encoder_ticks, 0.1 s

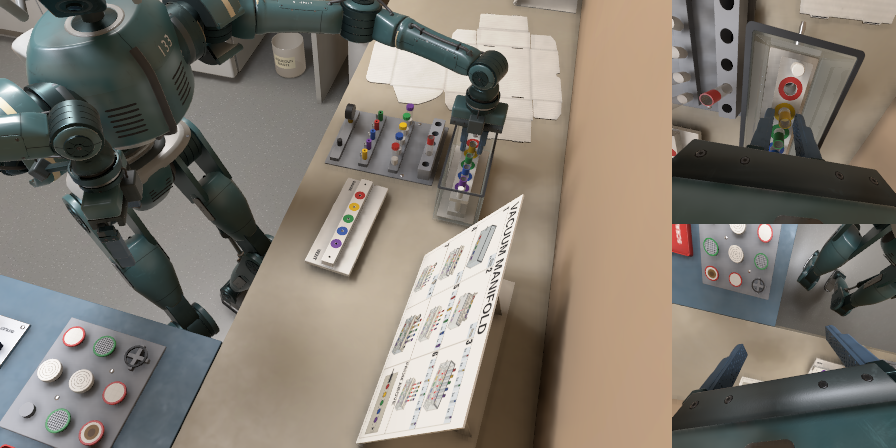R joints -22 130 46 131 -51 78 -167, 300 -208 308, 0 -1 -100, -74 68 -1, 110. L joints 74 50 -73 51 79 -87 -71, 555 480 94, 0 0 -100, 94 34 0, 27. Torso joints 359. Base. Camera 908 -399 992, -41 46 -79, 78 62 -4
1803,3532,2568,3541,1468,2940,149,110,2888,2621,1222,2625,2946,1056,1238,27,359,0,0,2048

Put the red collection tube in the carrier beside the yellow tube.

1803,3532,2568,3541,1468,2939,149,110,2907,2640,1230,2661,2946,1025,1254,27,359,0,0,2048
